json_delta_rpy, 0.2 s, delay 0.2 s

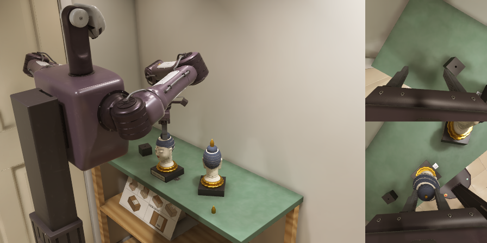R 444 107 193, -1 0 -100, -61 -79 0, 40. L 429 412 114, 31 14 -94, 43 -90 0, 85. Base. Camera -514 -1117 948, 60 69 -41, 75 -66 -3

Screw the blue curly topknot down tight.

{"right": {"position": {"x": 0.6, "y": -0.3, "z": -0.1}, "rotation": {"roll": -0.2, "pitch": 0.1, "yaw": -25.0}, "grip": 0.24}}
